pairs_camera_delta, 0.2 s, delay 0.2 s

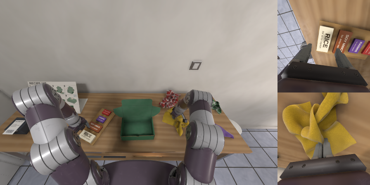R 316 221 896, 0 60 80, -88 38 -28, 6. L -393 277 714, 0 72 69, 40 -63 66, 78. Base. Camera 1653, 0 -72 -69

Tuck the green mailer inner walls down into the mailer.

R: position x=-1 y=+8 z=-9 rotation rx=+0.3 ry=+3.6 rz=+5.0 grip=-3 | L: position x=+0 y=+0 z=+0 | base forward=+0 left=+0 turn_left=+0.0
